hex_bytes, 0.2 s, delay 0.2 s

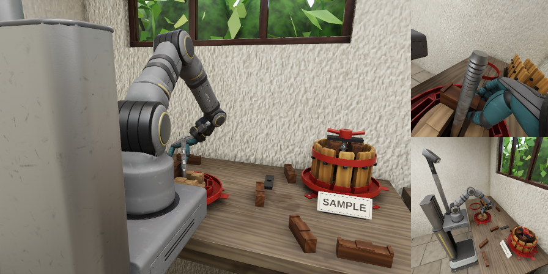R -97 338 892, -15 90 -41, -93 1 36, 22, tips 12 21 104, 21 55 105, 5 56 105. Base. Camera 444, 0 26 97, 100 0 0

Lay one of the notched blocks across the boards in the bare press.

800800800800800800ACB7FF7C780480383180480382F805800800800
